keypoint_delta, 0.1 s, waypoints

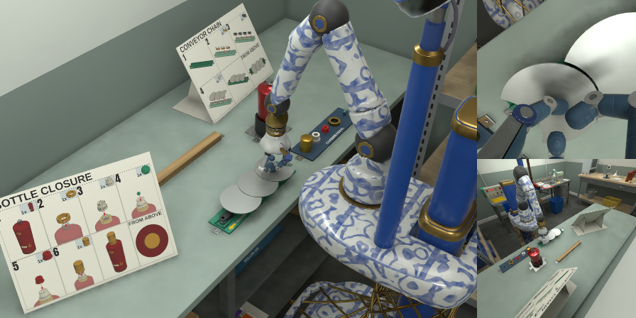R 111 1201 1396, 0 100 0, -99 0 14, 14, tips 0 7 140, 17 9 108, -16 9 108. Base. Camera 1253, 0 64 77, 100 0 0

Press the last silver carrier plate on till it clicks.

R491512502499500498508501497t500489508i499500500m501500500 B500500500
